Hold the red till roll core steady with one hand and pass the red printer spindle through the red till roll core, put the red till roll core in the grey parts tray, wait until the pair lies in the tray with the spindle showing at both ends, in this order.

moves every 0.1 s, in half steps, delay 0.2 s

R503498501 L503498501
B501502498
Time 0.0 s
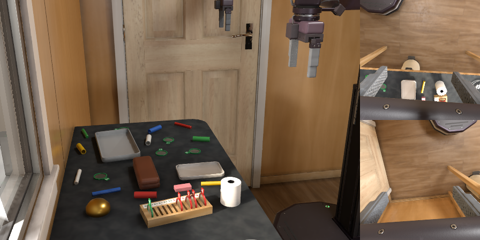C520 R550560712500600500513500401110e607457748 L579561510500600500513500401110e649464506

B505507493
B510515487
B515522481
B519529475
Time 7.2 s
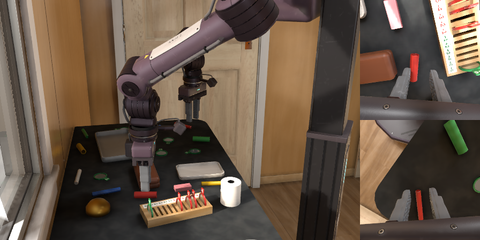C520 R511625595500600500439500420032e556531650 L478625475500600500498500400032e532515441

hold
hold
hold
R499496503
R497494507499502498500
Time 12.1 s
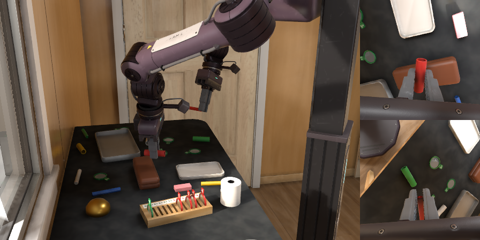C520 R520606567473585454457447427010e578533663 L484616512506596528482529406016e530523445

R504488438475494516500 L524478617529518493500
R495508458486496509500 L524478613528518492500
R492514477 L525476614529518489500
R494512490498500501500 L526476616529516489500
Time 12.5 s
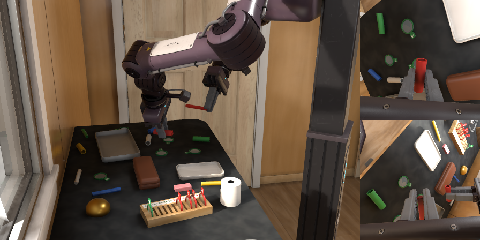C520 R521603554467572439467430436010e583536662 L488612535514588545473547416016e528530451

R497506495 L525476607525516491500
L523478592521514492500
L517484568515510493500e474518540
L512490542511506495500e474502519
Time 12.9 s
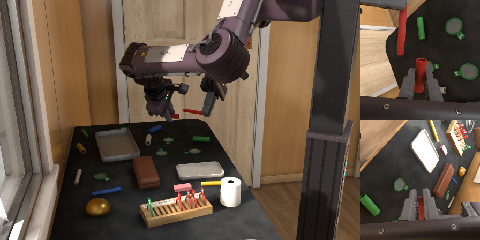C520 R519605552467571437467429438010e581538659 L493607559528576559468565431016e523541463

L506494520e484498508
hold
hold
hold
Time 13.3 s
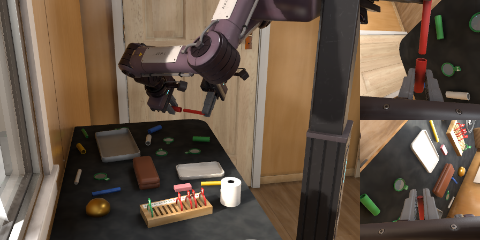C520 R520605552467571437467429437010e581539659 L495605567532571563467570437016e519543468

hold
hold
hold
L503500501
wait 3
R501500502
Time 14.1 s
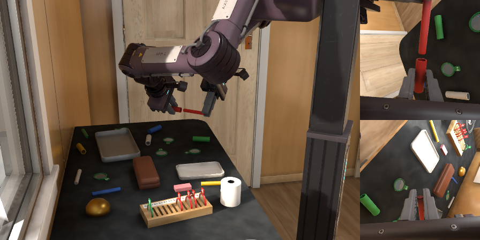C520 R520605552467571437467429437010e581538659 L495606567532571563467570437016e519543468

R498500504
R494500506 L502498499500502500500
R493500507
R491500508 L503500501500500500500
R491500508
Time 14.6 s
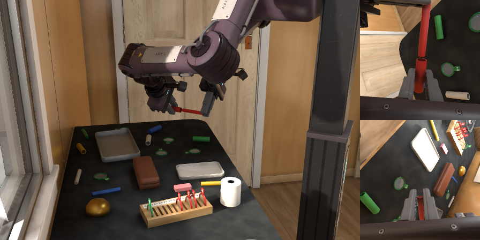C520 R518605553467571437467429437010e581538659 L495606567533571562467570437016e519543468

R495498503
R497498502
hold
hold
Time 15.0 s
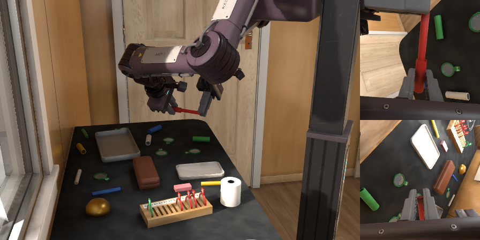C520 R516605554467571437467429437010e580538659 L495606567533571562467571437016e519543468

hold
R499498503
R494498506e489494502
R483498511e485492502
R475500513e484494501
R472500515
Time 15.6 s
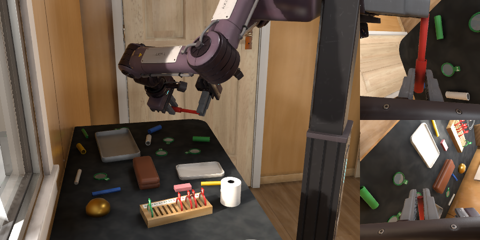C520 R515605554467571437467429437010e579537659 L495606567533571563467571437016e519543468

R471498518
R475498516
R478498514
R481498512
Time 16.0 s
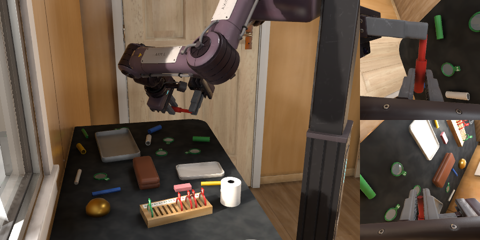C520 R509605558467571437467429438010e576536660 L495606567533571562467571437016e519543468

R485498510
R491500508
R496500505
hold
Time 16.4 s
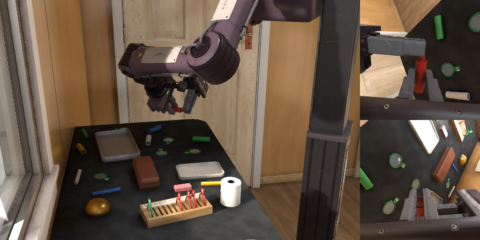C520 R504605560467571437467429437010e574535659 L495606567533571563467571437016e519543468

hold
hold
R503498501500500500516
hold
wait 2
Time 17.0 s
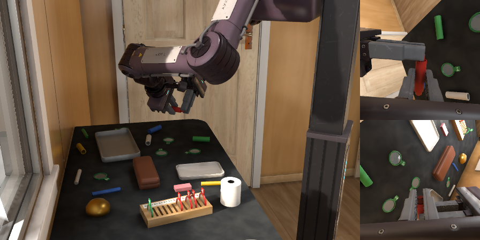C520 R503605561467571437467429437010e574535659 L495606567533571563467571437016e519543468

hold
hold
R507496503
R513488509
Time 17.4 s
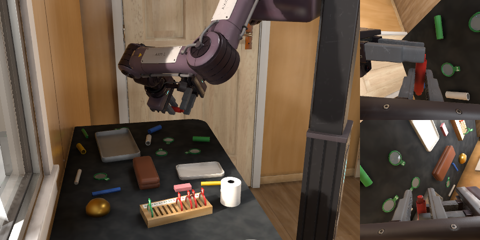C520 R503605561467571437467429437026e574535659 L495606567533571562467571437016e519543468

R518478517 L503498501
R524468523
R525468524
R522476519e513480520
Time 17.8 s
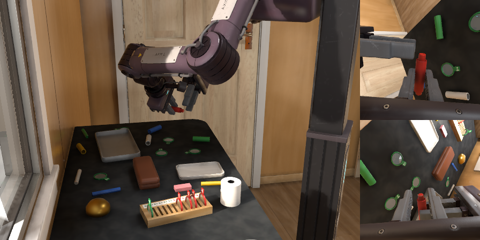C520 R506601564467571437467429437026e578533663 L495606567533571563467571437016e519543468

R514484510
hold
hold
hold
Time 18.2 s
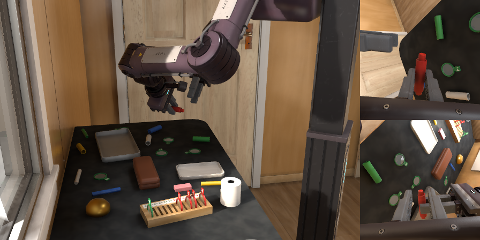C520 R509597567467571437467429437026e580530666 L495606567533571562467570437016e519543468

hold
R507496507 L496500498497500502500
R510492515500500500524 L486502497493500504500
R515486528 L472506494487500506500
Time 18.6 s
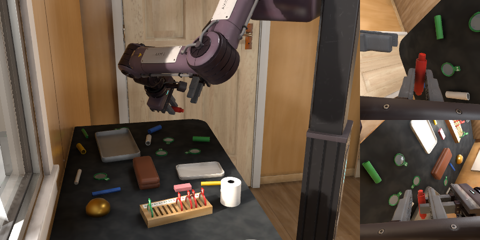C520 R509597567467571437467429437026e580530666 L494606567533571562467570437016e519543468

R522480538 L461510491482500509500
R526476545 L448516488475500513500e450484522
R528476548 L437518486472500515500e439476527
R527476547 L429518481469500518500e438474532
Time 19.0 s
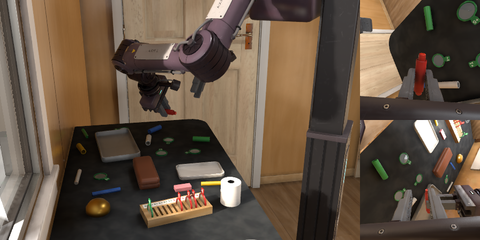C520 R513594573467571437467429437027e585527670 L487608565529579554463561430016e515542471

R523478540 L431518480469500518500e442476539
R516484530 L432516482470500516500e444474543
R512492519 L434516482470500516500e449478547
R507496507 L432516482470500516500
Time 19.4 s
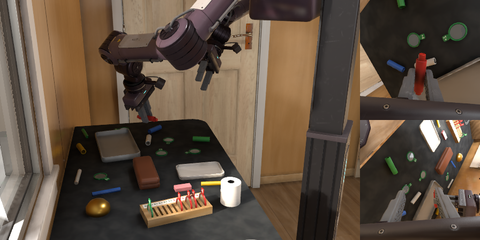C520 R518589583467571438467429437050e593520675 L471612561518592534457538418016e502537477

L432516482470500516500
L440520484472500515500
L450526484475500513500
L465526489482500509500
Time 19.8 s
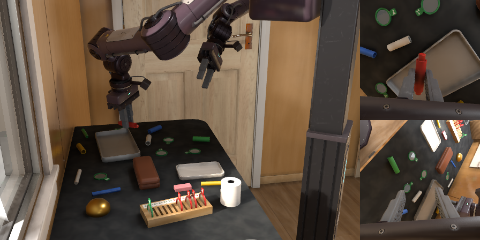C520 R518588585467571437467429437050e596518676 L456617558506599512454514412016e493533488

L477524493490500506500
L489520498495500503500
L498516497
hold
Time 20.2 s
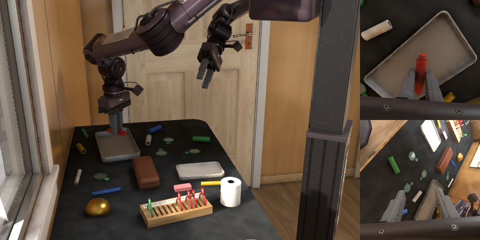C520 R518588585467571437467429437050e596518676 L448623556501600500453501412016e490533496

L504500500501500502500
hold
hold
L502498499
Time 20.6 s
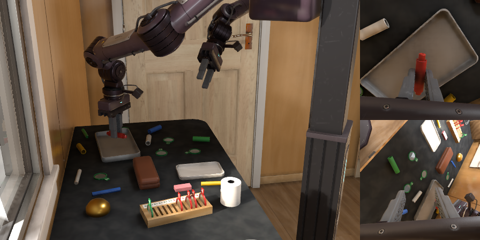C520 R518588585467571437467429437050e596518676 L448624556500600500453500412016e490533497

hold
hold
hold
R501498497
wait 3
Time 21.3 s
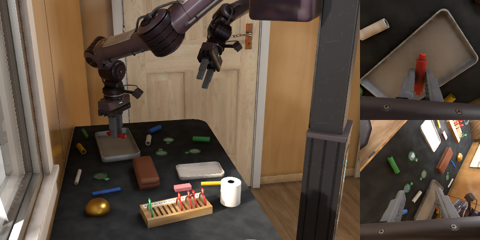C520 R518588584467571437467429437050e596518676 L448624556500600500453500412016e490533497

L502506499
L502514499
L504526500
L503532498
L502530499
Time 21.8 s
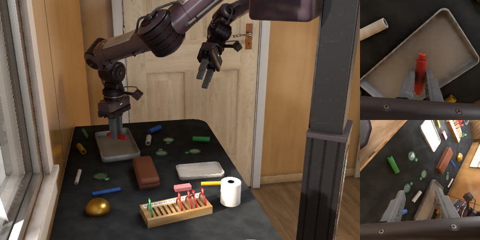C520 R518588584467571437467429437050e595518676 L448626556500600500453500412016e490533498

L502522499
L502512499
L502506499
hold
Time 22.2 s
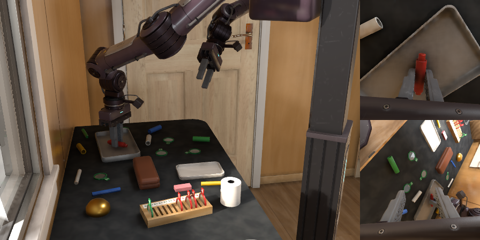C520 R518588585467571437467429437050e595518676 L448633555500600500453500412016e491535500

hold
L503500501500500500520
hold
hold
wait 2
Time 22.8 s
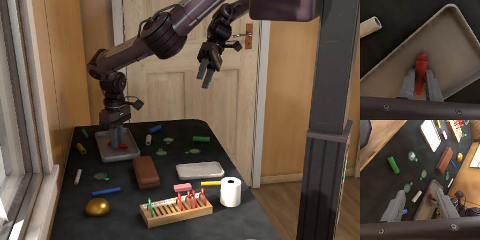C520 R518588584467571437467429437050e595518676 L448633556500600500453500412016e491535501

L502498499
L502496499
L502488499
R503500501 L503478498
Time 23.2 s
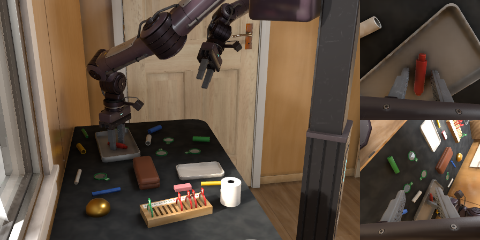C520 R518588585467571437467429437050e595518676 L448634556500600500453500412036e491535501

L503464498
L502452496500500500524
L506438491
L512426485
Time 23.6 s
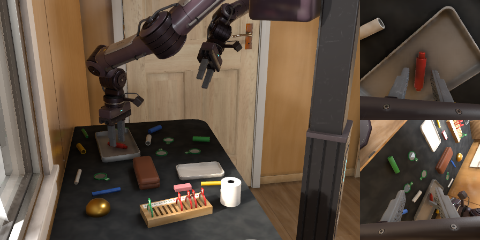C520 R518588585467571437467429437050e596518676 L448629555500600500453500412036e491535499

L518418479e482462464
L521410473e472444456
L523414469e473438458
L522424472e475432464
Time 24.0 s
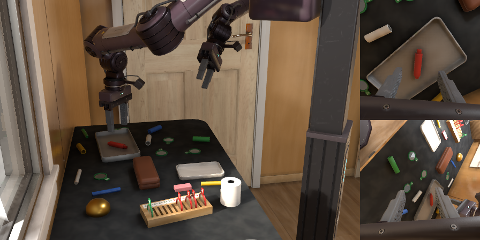C520 R518588585467571437467429437050e596518676 L450614553499600500453500412060e489529491

L516446480e481444477
L511468488e488466489
L508486495499500498500e493484500
L503494498
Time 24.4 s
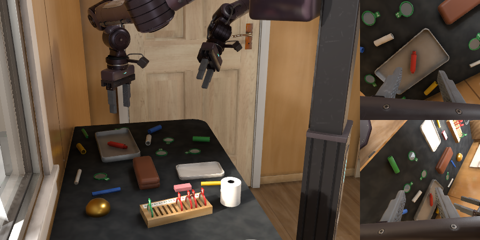C520 R518588585467571437467429437050e596518676 L454598547499600500453500412060e484516482

hold
hold
hold
hold
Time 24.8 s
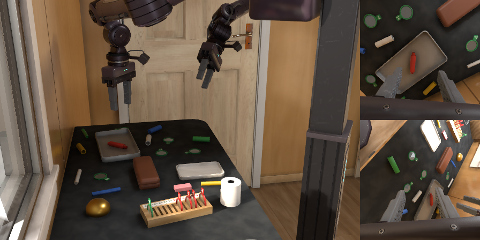C520 R518588585467571437467429437050e595518676 L454596546500600500453500412060e483514481

hold
hold
hold
hold
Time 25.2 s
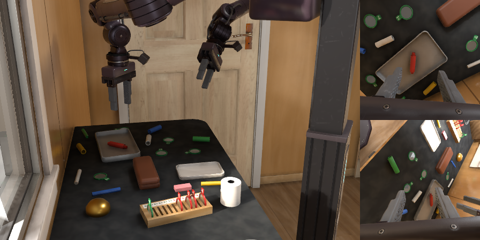C520 R518588585467571437467429437050e596518676 L454596546500600500453500412060e483514481

hold
hold
hold
hold
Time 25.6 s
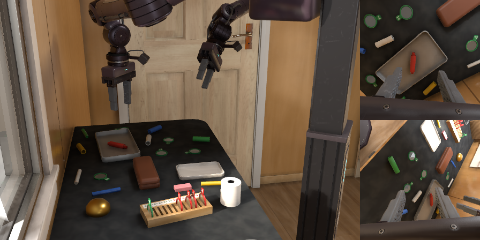C520 R518588585467571437467429437050e596518676 L454596546500600500453500412060e483514481

hold
hold
hold
hold
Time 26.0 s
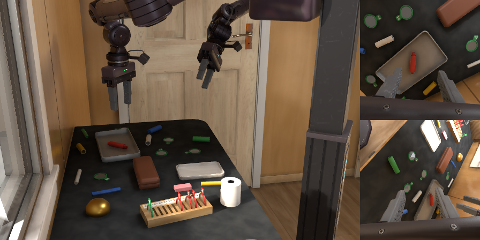C520 R518588585467571437467429437050e596518676 L454596546500600500453500412060e483514481

hold
hold
hold
hold
